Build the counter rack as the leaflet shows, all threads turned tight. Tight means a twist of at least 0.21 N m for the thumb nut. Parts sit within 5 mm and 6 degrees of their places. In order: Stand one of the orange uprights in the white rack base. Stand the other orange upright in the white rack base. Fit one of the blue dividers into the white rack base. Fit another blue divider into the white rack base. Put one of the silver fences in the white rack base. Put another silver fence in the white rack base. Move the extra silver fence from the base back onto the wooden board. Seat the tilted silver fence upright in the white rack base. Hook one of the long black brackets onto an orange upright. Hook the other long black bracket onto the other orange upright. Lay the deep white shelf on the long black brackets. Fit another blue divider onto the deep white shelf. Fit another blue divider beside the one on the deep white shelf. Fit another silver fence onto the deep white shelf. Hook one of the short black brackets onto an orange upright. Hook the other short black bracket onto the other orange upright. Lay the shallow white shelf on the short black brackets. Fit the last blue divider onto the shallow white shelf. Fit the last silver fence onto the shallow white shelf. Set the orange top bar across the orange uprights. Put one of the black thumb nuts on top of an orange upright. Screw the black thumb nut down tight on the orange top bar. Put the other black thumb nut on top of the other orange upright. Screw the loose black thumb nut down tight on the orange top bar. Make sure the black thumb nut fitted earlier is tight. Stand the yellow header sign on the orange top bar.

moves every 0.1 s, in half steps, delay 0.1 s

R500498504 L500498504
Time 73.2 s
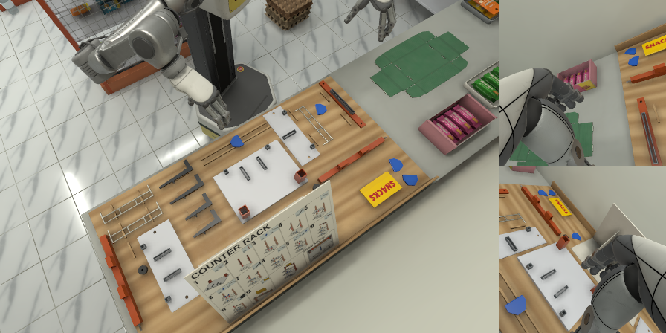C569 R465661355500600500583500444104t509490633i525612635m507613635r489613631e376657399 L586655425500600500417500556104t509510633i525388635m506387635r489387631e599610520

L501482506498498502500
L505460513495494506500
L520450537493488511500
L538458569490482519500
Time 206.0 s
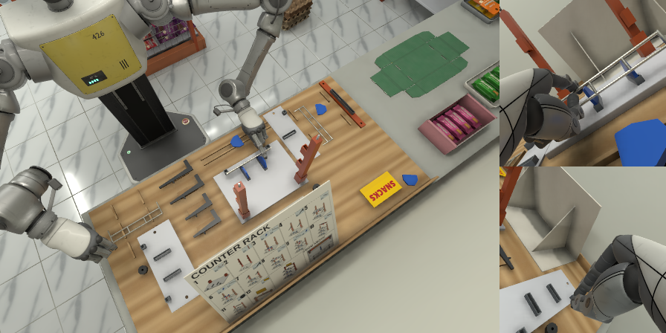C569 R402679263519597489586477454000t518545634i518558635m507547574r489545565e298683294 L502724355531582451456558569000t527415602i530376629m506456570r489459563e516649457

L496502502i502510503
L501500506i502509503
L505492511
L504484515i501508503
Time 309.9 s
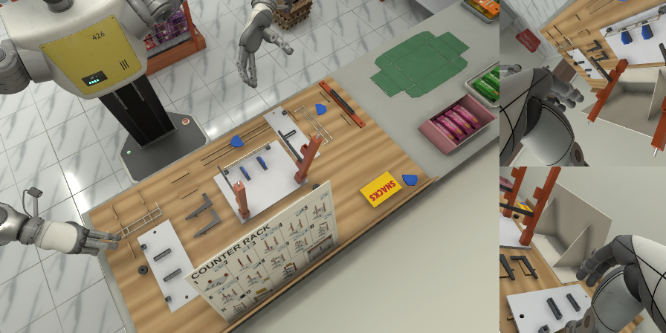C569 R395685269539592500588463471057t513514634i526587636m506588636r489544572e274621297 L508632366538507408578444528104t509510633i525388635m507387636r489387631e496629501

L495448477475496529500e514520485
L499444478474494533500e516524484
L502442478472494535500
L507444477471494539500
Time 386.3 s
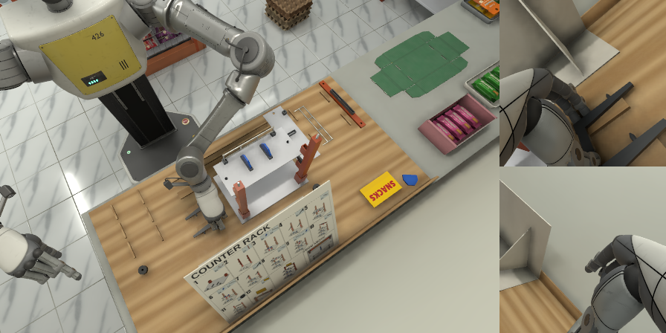C569 R388661251540589476576454454073t509490633i517610635m507547580r489544572e271603306 L462723291502600497452504587049t513484634i526418636m507420636r489456571e497638382

Lt502480497i499510498m500507498r500500497
Lt502478496i499510498m500509497r500500497
Lt502478496i499512498m500510497r500500497
Lt501479496r500500497
Lt501479496r500500497
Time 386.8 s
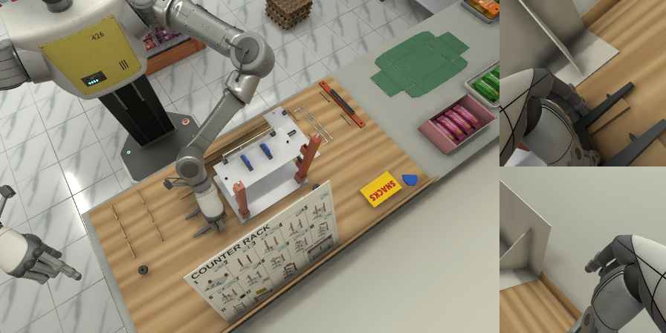C569 R388661252540589476576454454073t509490633i517610635m507547580r489544572e271603306 L462723291502600497451504587045t513481634i526419635m507420635r489456568e497638382

Lt501479496r500499497
R500488504500496498500t501505501i500497501 L500490504498502502500t501479496r500499497
R500472504498490496500t501509501i499494501 L500472504493506505500t501479496r500499497
R503464512497482494500t502511500i500491500 L493452505489510509500t501479496r500499497
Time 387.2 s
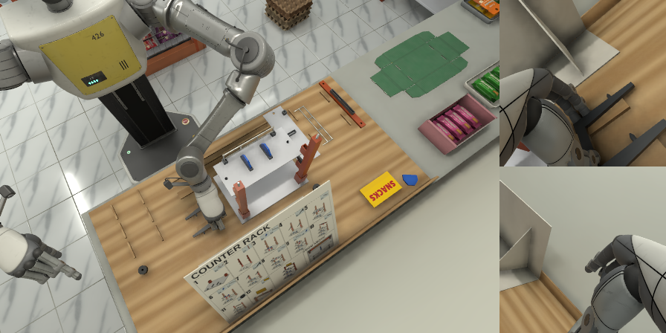C569 R389660252541588477576453455071t509491633i517609635m507547580r489544572e271603306 L462723291501600496452504588045t513481634i526420636m507420635r489455564e498638383

R507468529497472492500t502510500i500491500 L485442504485516512500t501479496
R509484541495466489500t502510500i500492499 L473440505480520514500t501479496i499511498r500499498e526492539
R509502545495466487500t502510500i500491499 L467444504478520516500t501479496m499510497r500499499e520498535
R511516548495466487500t502511500i500490500 L462446502478522516500t501479496
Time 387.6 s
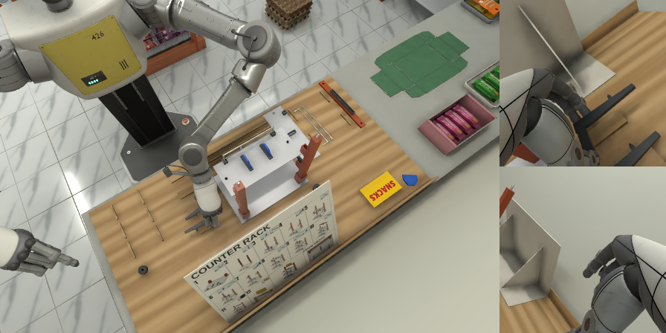C569 R390655257549585483580448470052t511504634i516598636m507547580r489544572e266612305 L459712291493599486461510592045t513481634i526420636m507421635r489454561e502636390

R514524550495464487500t502511500i500490500 L457448503478522518500t501479496
R519528548495462487500t502510500i500489500 L455448503476522517500t501478496
R521530547496462485500t502509500i500489500 L453450503476524519500t501478496
R525532543496462485500t501508500i500489500 L451450503476524519500t501478496
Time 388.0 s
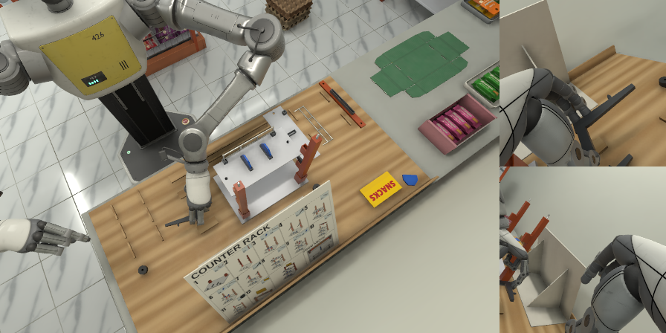C569 R393658265558581492580441490035t513516634i516586635m507547580r489544572e263628303 L450702290480595475472519594045t513481634i526420636m507421635r489454560e506638397

R528536537497464488500t501506500i500494500 L449452502476524519500t501478496
R530538534497464488500t501507500i500495500 L446456500476524517500t501478496
R535538528495462487500t500499500 L446460496476524517500t501478496
R538538522495464487500t500504499i501491498m500500499r500500498 L445468492478522518500t501478496
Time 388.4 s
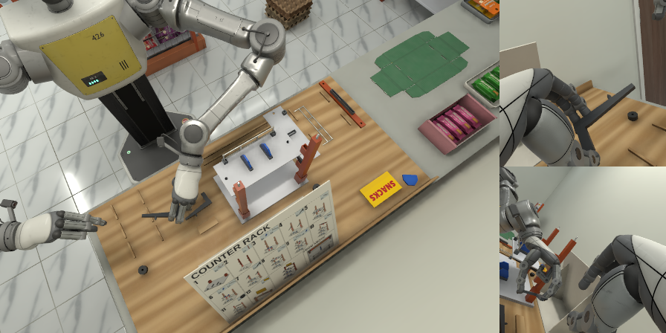C569 R399667275567574509573433516019t515526634i517575635m507547580r489544572e269641298 L437690290461584463487535593045t513481634i526420636m507421635r489454560e508646401

R536538518495466489500t500500501i499498500m500500501r499500500 L449486488480520518500t501478496
R532534516497470492500t500501500i500499500m500500501r499500500 L455502487482518514500t501478496
R529526513497480494500t500508499i500494499m500500499r500500499 L469514488487512511500t501478496
R521518510498488498500t500502500i499501500m500501500r501500500 L481516492t501478496
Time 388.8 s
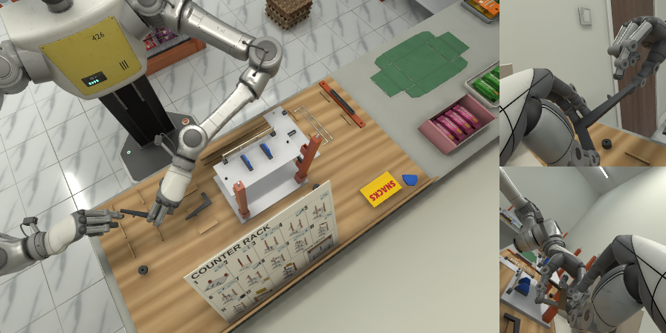C569 R406675279569569523560428535015t515528634i517571635m507547580r489544571e280652291 L426687287447574459496547588045t513481634i526420636m507421635r489454560e506661400

Rt500505499i500496499m500500499 L490508497496502504500t501478496
R502498504t499498501i499504501m500500501r500500501 Lt501478496
Lt501478496
R502498502 Lt501478496
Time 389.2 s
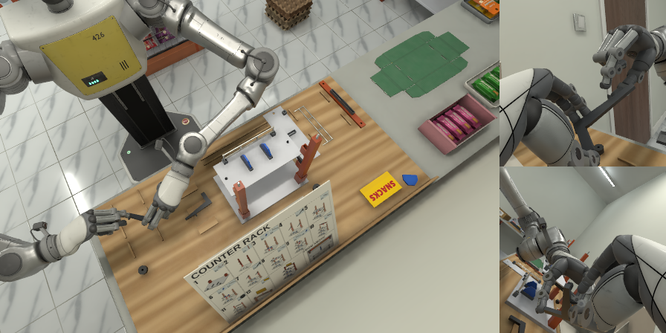C569 R409677280568568527557428538010t516532634i517568635m507547579r490544571e284654290 L423689285443571458497550587045t513481634i526420636m507421635r489454560e504668399

Rt500499500 Lt501478496
Lt501478496
R500498502 Lt501478496
R500498502 Lt501478496
Lt501478496
Lt501478496
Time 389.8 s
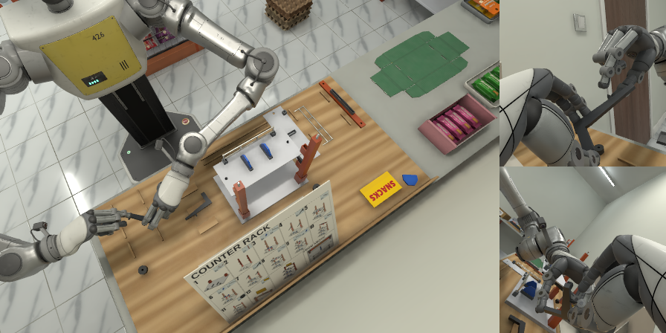C569 R409677280568568527558428538013t515530634i516571635m507547580r489544571e284654290 L423689285443570457497550587045t513481634i526420636m507421635r489454560e504668399

Lt501478496
R502500502498500498500 Lt501478496
R507506505498498496500 Lt501478496
R513514510497496494500 Lt501478496
R519520512497494494500 Lt500478496
R521520512 Lt500478496
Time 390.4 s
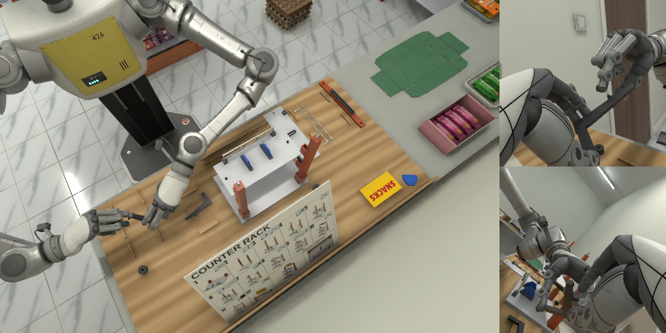C569 R411679280570567527555427540013t515530634i516571635m507547580r489544571e286657290 L423689285443571457497550587045t513481634i526420636m507421635r489454560e504668399

R519518510498498498500 Lt500478496
R515512510 Lt500478496
R509506507 Lt500478496
Lt500478496
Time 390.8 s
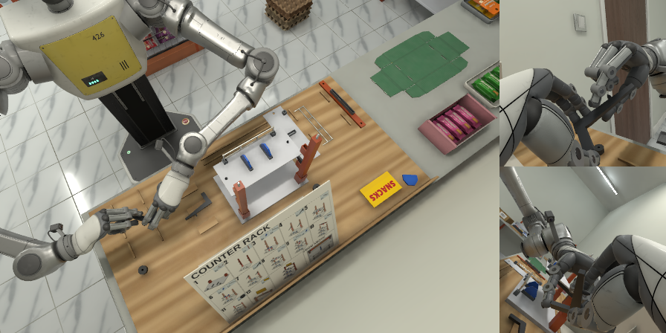C569 R415683282571565527552426542013t515530634i516571635m507547580r489544571e289661289 L423689285443571457497550587045t513481634i526420636m507421635r489454560e504668399

Lt500478496
Lt500478496
Lt500478496
Lt500478496
Lt500478496
R498496504 Lt500478496
Lt500478496
Lt500478496
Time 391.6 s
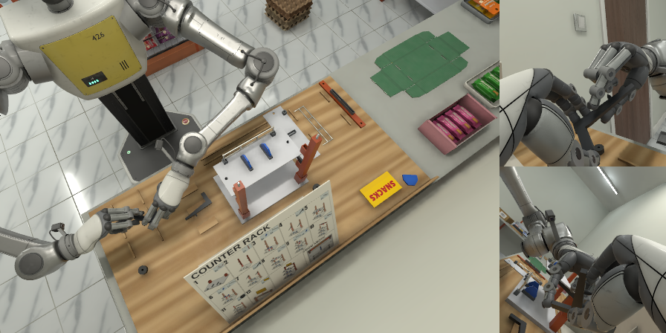C569 R415683282570565527553426542013t515530634i516571635m507547580r489544571e289661289 L423689285443570457497550587045t513481634i526420636m507421635r489454560e504668399

Lt500478496m500509498
Lt500478496
Rt500503500i500497500 Lt500478496
Rt501506500i501495500 Lt500478495
Ri501495500 Lt500478495
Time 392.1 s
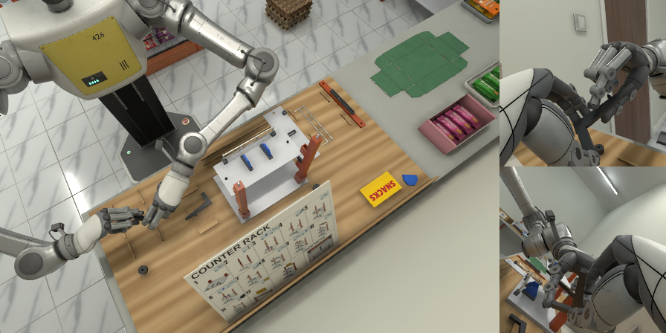C569 R415683282570565527553426542013t515530634i516571636m507547580r489544571e289661289 L423689285443571457497550587045t513481634i526420636m507420635r489454560e504668399

Rt501505500i501495500 Lt500478495
Rt501504500i500495500 Lt500479496
Rt501504500i500495500 Lt500479496m500510497
Rt501504500i500495500 Lt500479496
